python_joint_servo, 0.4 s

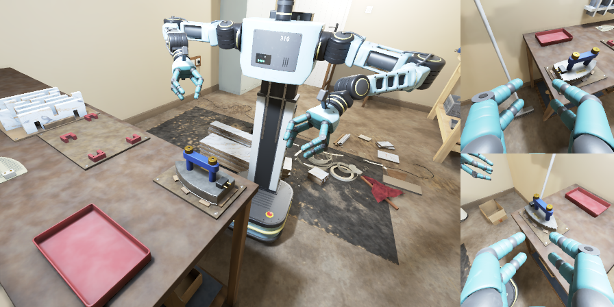R joints 70 92 -72 136 90 -36 88, 454 -203 211, 56 56 -61, 71 -70 1, 35, tips 19 -26 131, 19 26 131, -19 26 131, -19 -26 131. L joints 70 76 -78 121 -122 34 -61, 559 204 181, 72 -40 -57, -49 -87 0, 44, tips 19 30 131, 19 -30 131, -19 -30 131, -19 30 131. Torso joints 698. Base. Camera 1099 238 491, -76 -32 -57, -42 91 5
right.servo_j([1.217, 1.612, -1.253, 2.380, 1.571, -0.628, 1.532])
right.gripper.move(0.035)
right.move_thumb(0.019, -0.026, 0.131)
right.move_index(0.019, 0.026, 0.131)
right.move_middle(-0.019, 0.026, 0.131)
right.move_ring(-0.019, -0.026, 0.131)
left.servo_j([1.219, 1.318, -1.358, 2.111, -2.123, 0.590, -1.064])
left.gripper.move(0.044)
left.move_thumb(0.019, 0.030, 0.131)
left.move_index(0.019, -0.030, 0.131)
left.move_middle(-0.019, -0.030, 0.131)
left.move_ring(-0.019, 0.030, 0.131)
torso.move(0.698)
base.move(0.000, 0.000, 0.000)

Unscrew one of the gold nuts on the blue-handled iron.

right.servo_j([1.211, 1.605, -1.259, 2.349, 1.602, -0.621, 1.492])
right.gripper.move(0.036)
left.servo_j([1.222, 1.286, -1.359, 2.090, -2.132, 0.608, -1.058])
left.move_ring(-0.019, 0.031, 0.131)
base.move(0.065, 0.099, -0.165)
